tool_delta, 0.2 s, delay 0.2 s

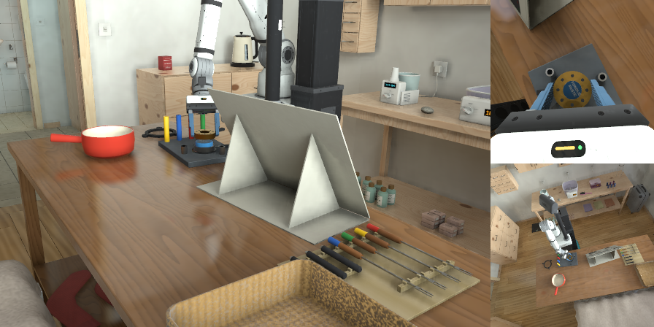R -127 369 1448, 8 86 -51, -99 -1 -16, 69. Base. Camera 449, 0 31 95, 100 -1 0

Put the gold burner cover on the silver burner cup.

R497501506501500501491
